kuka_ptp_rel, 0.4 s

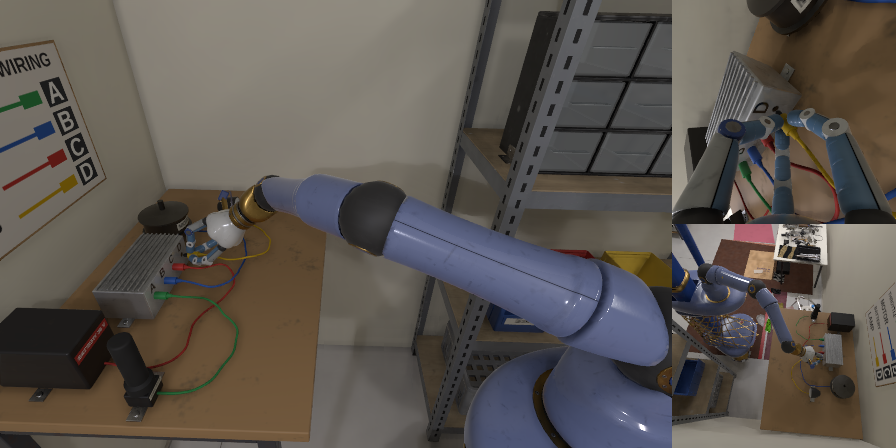R joints 18 75 -47 54 107 52 92, 748 -372 49, 77 0 -64, -64 1 -77, 9, tips 0 -9 144, 13 5 146, -13 5 146. Torso joints 485. Base. Camera 414 253 552, 1 -83 -55, -100 -3 2

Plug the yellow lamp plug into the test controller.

PTP_REL {A1 0.85, A2 1.52, A3 -0.14, A4 -4.12, A5 -1.24, A6 -0.75, A7 3.03}
GRIP(0.0)
SET_index({index_x -0.9, index_y 0.2, index_z -0.9})
